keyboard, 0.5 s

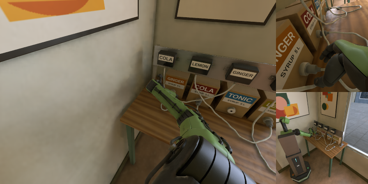R 237 560 633, 27 69 67, 84 18 -52, 54, tips 14 13 124, 24 82 125, 6 82 125, -10 41 63. Base. Head -46 40. Camera 631, 0 65 76, 100 0 0

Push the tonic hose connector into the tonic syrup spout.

> a14 r20 s51 i1 q11 l8 ring 0 0 1
